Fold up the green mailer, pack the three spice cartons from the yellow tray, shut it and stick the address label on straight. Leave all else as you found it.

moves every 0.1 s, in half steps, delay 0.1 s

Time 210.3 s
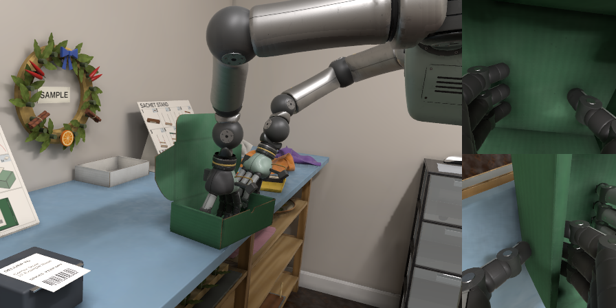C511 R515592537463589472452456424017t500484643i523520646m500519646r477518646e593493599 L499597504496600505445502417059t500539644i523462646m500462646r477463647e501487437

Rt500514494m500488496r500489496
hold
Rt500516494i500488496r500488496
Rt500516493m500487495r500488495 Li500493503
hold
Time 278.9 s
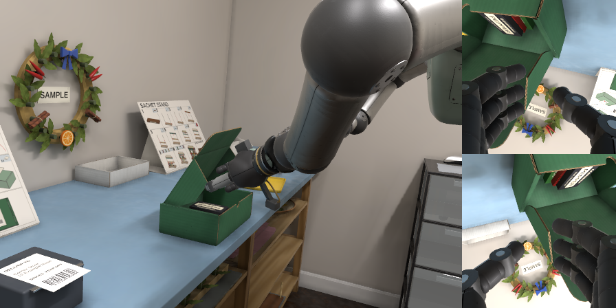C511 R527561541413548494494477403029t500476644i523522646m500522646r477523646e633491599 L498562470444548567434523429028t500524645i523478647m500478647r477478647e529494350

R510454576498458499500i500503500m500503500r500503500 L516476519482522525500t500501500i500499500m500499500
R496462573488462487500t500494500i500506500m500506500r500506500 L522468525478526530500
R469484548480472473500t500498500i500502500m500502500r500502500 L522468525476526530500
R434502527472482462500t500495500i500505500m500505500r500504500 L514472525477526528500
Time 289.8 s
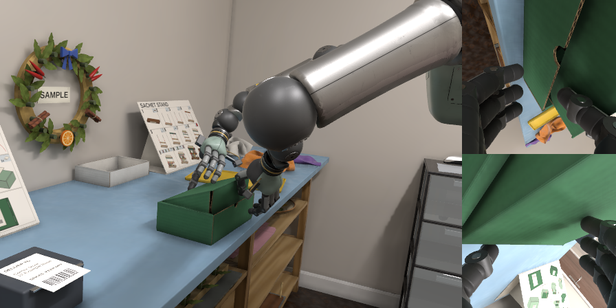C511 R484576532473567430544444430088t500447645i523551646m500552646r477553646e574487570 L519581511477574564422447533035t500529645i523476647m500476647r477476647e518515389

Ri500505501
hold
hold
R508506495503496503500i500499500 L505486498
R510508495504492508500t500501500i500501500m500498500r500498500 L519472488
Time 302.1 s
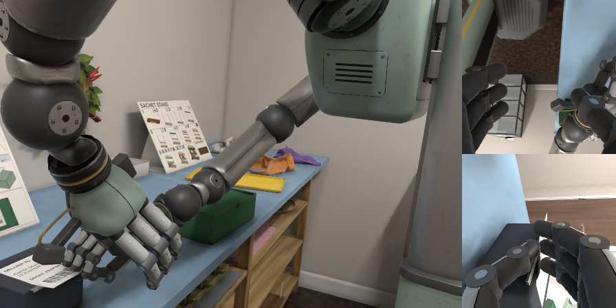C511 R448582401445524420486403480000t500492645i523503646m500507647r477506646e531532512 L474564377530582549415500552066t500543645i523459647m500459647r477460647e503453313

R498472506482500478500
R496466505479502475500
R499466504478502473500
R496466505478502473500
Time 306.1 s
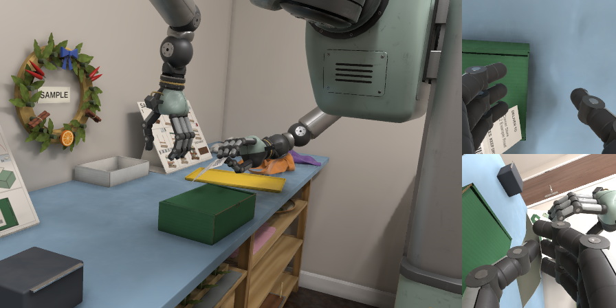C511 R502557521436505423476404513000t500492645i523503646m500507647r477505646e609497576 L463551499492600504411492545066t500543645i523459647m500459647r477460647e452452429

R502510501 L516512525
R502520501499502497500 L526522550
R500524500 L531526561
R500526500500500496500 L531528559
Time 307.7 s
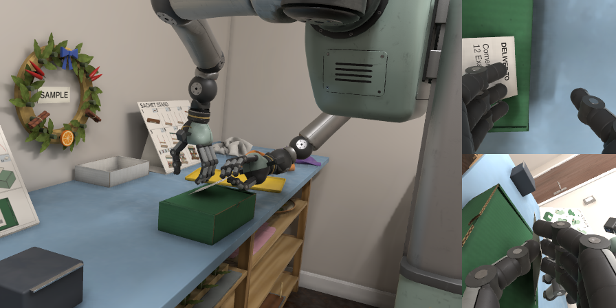C511 R506569520436508423467407518000t500492645i523503646m500507647r477505646e607503574 L478572529492600504412491546066t500543645i523459647m500459647r477460647e471469459

hold
hold
R498498495 L500496496
R496498492 L498496495
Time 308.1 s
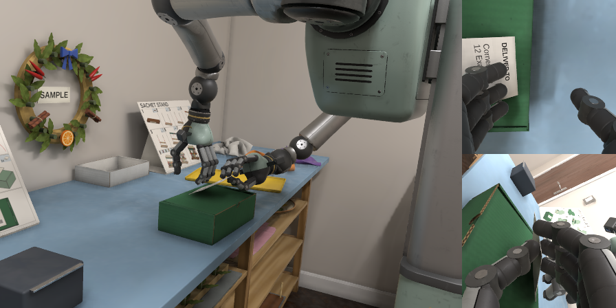C511 R506569520436508423467407518000t500492645i523503646m500507647r477505646e607503574 L478572529492600504412491546066t500543645i523459647m500459647r477460647e471469459

L498496495
hold
L501498496
hold
L500504494
L497520486
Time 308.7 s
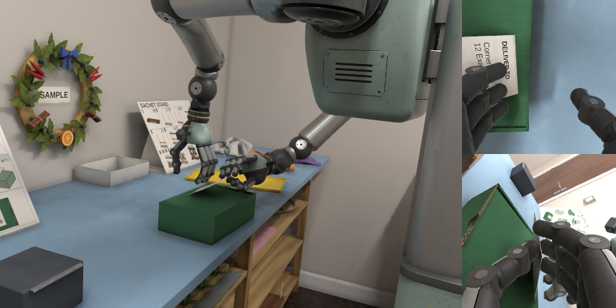C511 R505569520436508423467407518000t500492645i523503646m500507647r477505646e607503574 L478572529492600504412491546066t500543645i523459647m500459647r477460647e471469459

R496498499 L496532482
R490498503 L497528486
R488498504 L500520496
R490498505 L501518498r500499500
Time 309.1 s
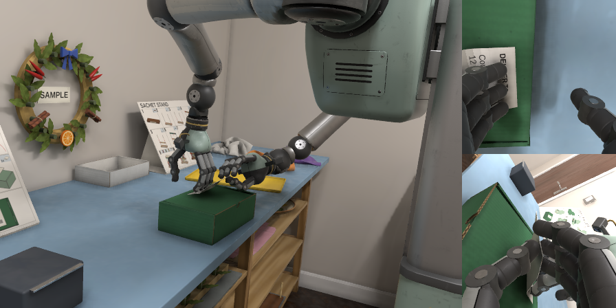C511 R504569520436508424467407518000t500492645i523503646m500507647r477505646e606504574 L477578526492600504412491546066t500543645i523459647m500459647r477460647e470473458

R493496502 L501518496
L501524496
R496498499 L501528496
L501528498i500498501r500498501
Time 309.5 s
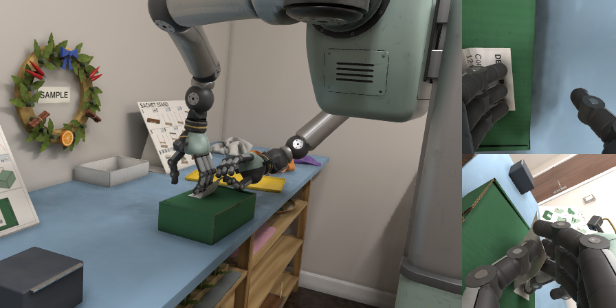C511 R503569521436508424467407518000t500492645i523503646m500507648r477505646e605504574 L477579526494600504412493546065t500543645i523461646m500460646r477460646e470474458

hold
hold
L501520498i500497502m500498502r500497502
L501516496
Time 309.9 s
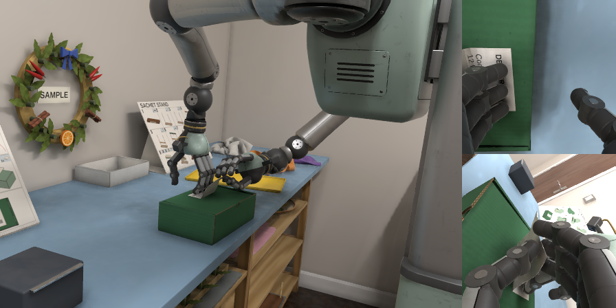C511 R503569521436508424467407518000t500492645i523503646m500507648r477505646e605504574 L477579526495600503412495546065t500543645i523460646m500460646r477460646e471474459

L501514496i500497502m500498502r500496502
L501516496i500497501
Li500497501m500498501
Li500497501
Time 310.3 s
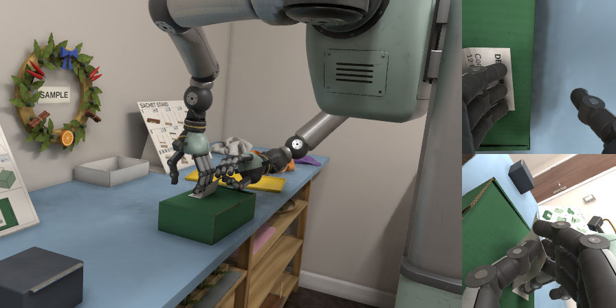C511 R502569521436508423467407518000t500492645i523503646m500507648r477505646e605504574 L477578527495600503412494546066t500543645i523460647m500459647r477459647e470474458

Rt500502499m500496498
Rt500501500m500499499 Li500496501
Rt500499500m500501500
Ri500501500r500501500 Li500496500r500496501
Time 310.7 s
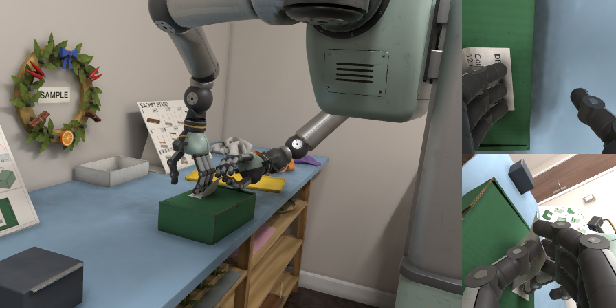C511 R502569521436508424467407518000t500492645i523503646m500507647r477505646e605504574 L477578527494600503412494546066t500543645i523459647m500459647r477459647e470474458

Rt500498500i500502500m500501500r500502500
R501500498m500501500
Rt500496500i500504500m500503500r500504500
Rt500492500i500508501m500507500r500507501
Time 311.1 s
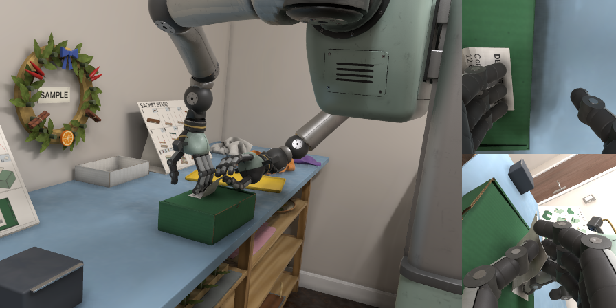C511 R503569521436508423467407518001t500491645i523505646m500509648r477507646e605504574 L477578527494600503412493546066t500543645i523459647m500459647r477459647e470474458

Rt500488500i500510501m500508499r500510501
Rt500489500i500509501r500507501
Rt500491499
Rm500501500r500502500
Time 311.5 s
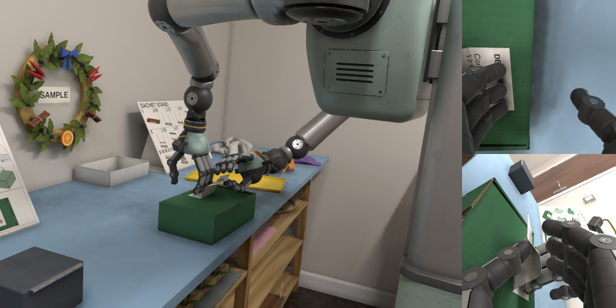C511 R503569521436508423467407518017t500481645i523515646m500516647r477515647e605504574 L477578527494600503412493546066t500543645i523459647m500459647r477459647e470474458

Rr500502500
Rt500499500
Rr500502500
Rt500501501
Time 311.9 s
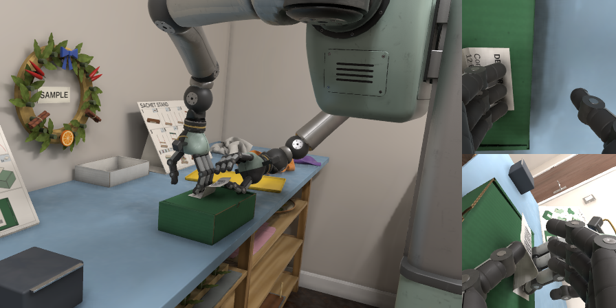C511 R503569521436508423467407518022t500477644i523516647m500517647r477516646e605504574 L477578527494600504411493546066t500543645i523459647m500459647r477459647e470474458

Rt500502501
Rt500503501
Rt500503501
Rt500503501r500501501 Lm500499501
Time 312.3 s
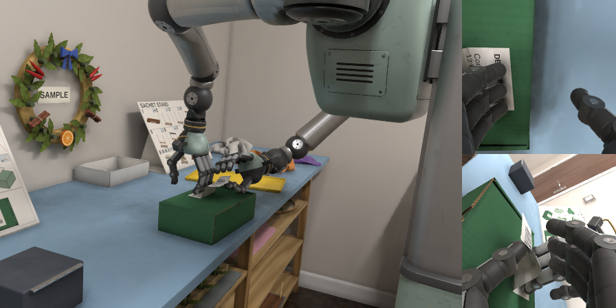C511 R503569521436508423467407518020t500479645i523516647m500517647r477517646e605504574 L477578527494600503411494546066t500543645i523459647m500459647r477459647e470474458

R498500499 Li500498501
Rt500502500
hold
hold
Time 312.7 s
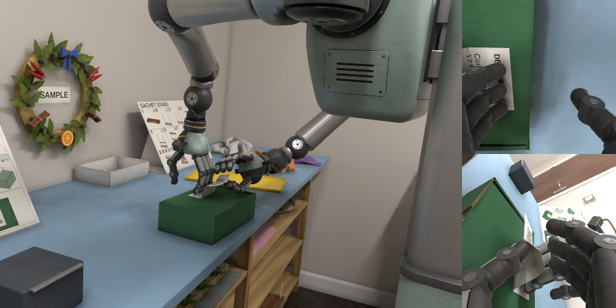C511 R503569521436508423467407518017t500482645i523516647m500517647r477517647e605504574 L477578527495600503411494546066t500543645i523459647m500459647r477459647e470474458

R509496493
R522494487i500501500m500501500r500502500 Li500498500r500496500
R531494486t500499500r500501500 Lm500500501
R535490487
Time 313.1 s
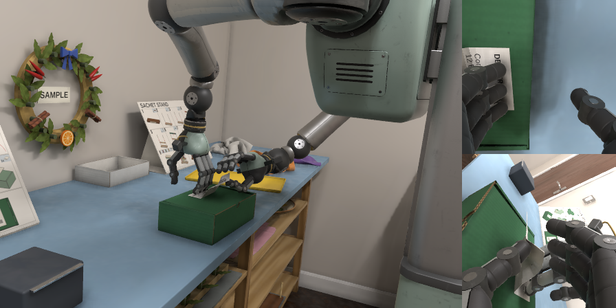C511 R506569520436508424467407518017t500482645i523517647m500517647r477518647e608502574 L477578527495600503411494546066t500543645i523459647m500459647r477459647e470474458

R533490491t500499500i500501500
R534490494 Lm500500501
R547482507t500498500i500502500m500502500r500501500
R561476521t500499500i500501500m500501500 Lr500496501
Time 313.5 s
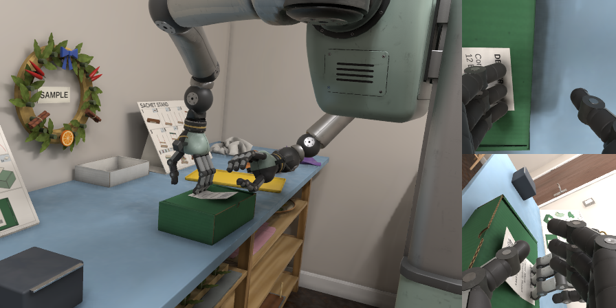C511 R513566518436508424467407518018t500481645i523518647m500517647r477518647e614498575 L477578527494600503411493546066t500543645i523459646m500459646r477459646e470474458

R567474527t500497500i500502500m500502500r500502500 Li500498501
R566472529t500499500i500501500m500501500r500501500
R561470536t500498500i500502500m500502500r500502500
R559470541i500501500m500501500r500501500 L503514497e507500505
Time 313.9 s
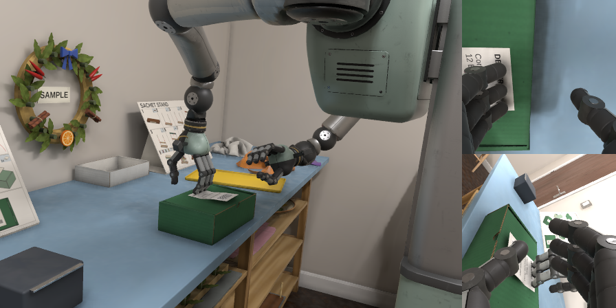C511 R526561524436508424467407518022t500479645i523519647m500519647r477519647e622490574 L477578526494600503411493546066t500543645i523459647m500459646r477459646e470474458

R557472543t500498500i500502500m500502500r500502500 L506496496
R554474539 L511478493
R532482523 L532476482i500500499r500498500
R513492505 L552488468i500501499m500500499r500502499
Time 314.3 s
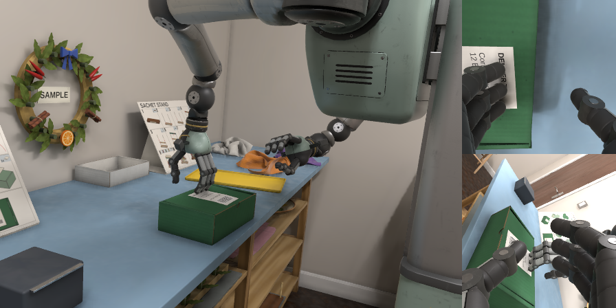C511 R538555534436508424467407518025t500478645i523521647m500521647r477521647e630480572 L478577526493600503412492546066t500543645i523457647m500459647r477456647e470471458

L542508473i500502499r500503499
L518518487i500501500
L506524496
L503522499
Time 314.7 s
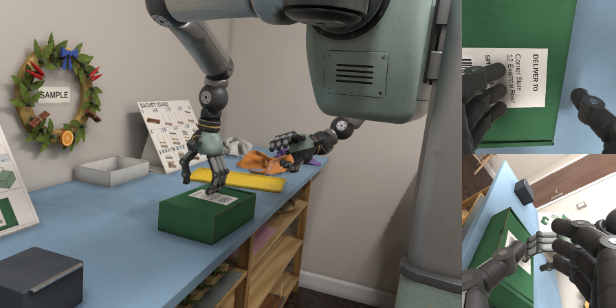C511 R540555535436508423467407518026t500477646i523521647m500521647r477521647e631479572 L486578522492600504412491546066t500543645i523459646m500459647r477458646e469472457

L501514498
L501510498
L503492497r500500501
L509474493m500499501
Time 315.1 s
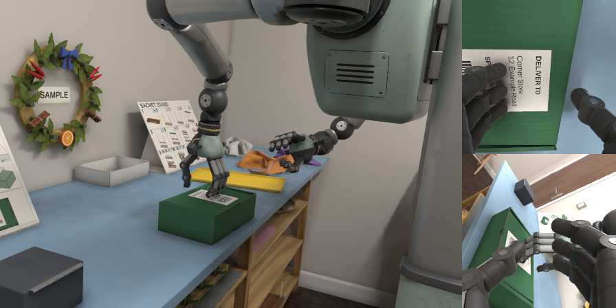C511 R540555535436508423467407518026t500477646i523521647m500521647r477521647e631479572 L486579522493600503412493546065t500543645i523460646m500459646r477459646e469472457

L530474481
L549488471
L540508474
L517520489
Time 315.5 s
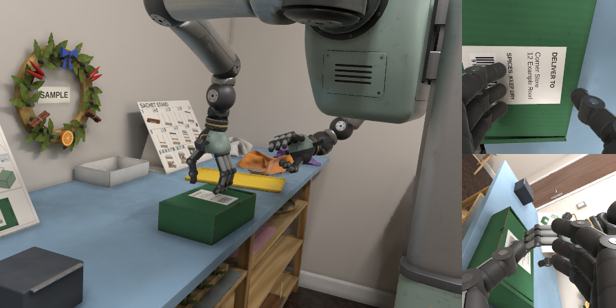C511 R540555535436508423467407518026t500477646i523521647m500521647r477521647e631479572 L493576518492600504412491546066t500543645i523459647m500458647r477459647e468471457

L506526496
L501522496
R499498497 L500514496
L500514496
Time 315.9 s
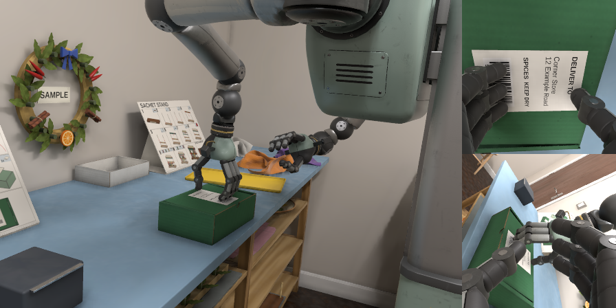C511 R540555535436508423467407518026t500477646i523521647m500521647r477521647e631479572 L495579518493600504412492546066t500543645i523459646m500459646r477459646e469473457

hold
hold
L499480497r500498501
L498448493i500498501
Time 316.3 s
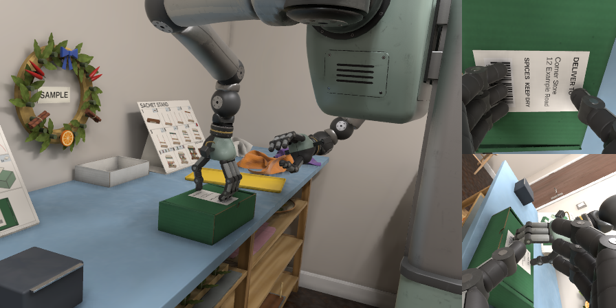C511 R540555535436508423467407518026t500477646i523521647m500521647r477521647e631479572 L495579518494600503411493546065t500543645i523460646m500460646r477460646e469474457

L500430470i500499500e480448480
L501430445r500501500
L499432434i500501500e472440462
L498434431e477428459
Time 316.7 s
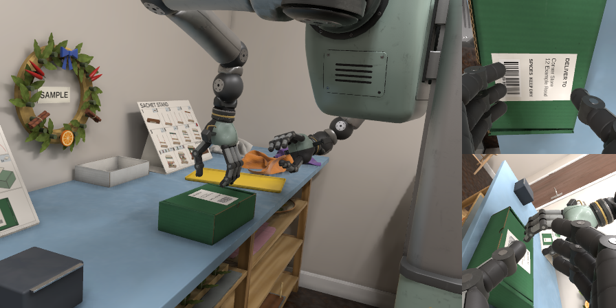C511 R540555535436507423467407518026t500477646i523521647m500521647r477521647e631479572 L495567512492600504412492546066t500543645i523458647m500458647r477458647e464464452

L499436434500500500500e482422457
L501442441e488430459
L501464462e496460477
L501488485e500486494
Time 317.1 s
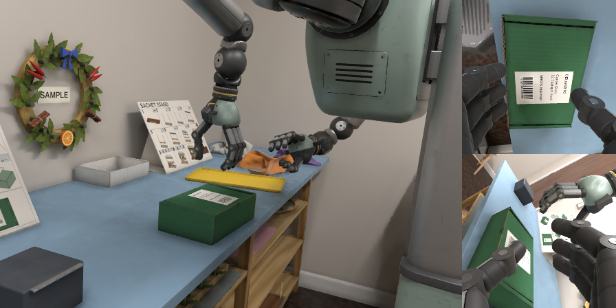C511 R540555535436508423467407518026t500477646i523521647m500521647r477521647e631479572 L494552497492600504412491546066t500543645i523459647m500458647r477459647e460447441

hold
hold
hold
hold
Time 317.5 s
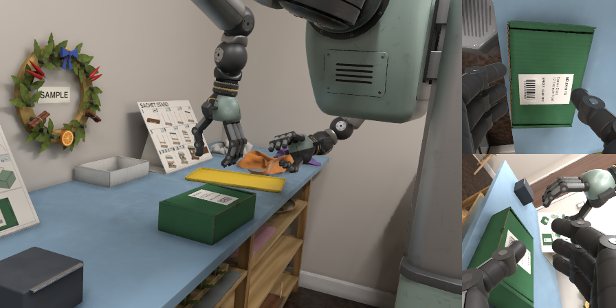C511 R540555535436508423467407518026t500477646i523521647m500521647r477521647e631479572 L495552497492600504412491546066t500543645i523459647m500458647r477459647e460446441

hold
hold
hold
hold
